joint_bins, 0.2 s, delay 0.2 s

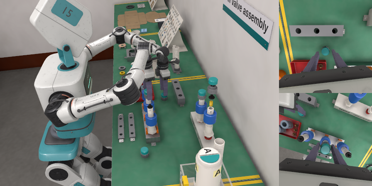R joints 109 12 -90 87 -71 94 -116, 432 2 205, 0 0 -100, 20 -98 0, 50. L joints 101 36 -109 81 101 -79 51, 541 222 63, 0 0 -100, 15 -99 0, 56. Torso joints 288. Base. Camera 383 -1107 994, 0 82 -57, 99 -6 -8

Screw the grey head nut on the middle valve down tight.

128 128 128 128 128 128 128 56 128 128 128 128 128 128 128 112 128 128 128 128
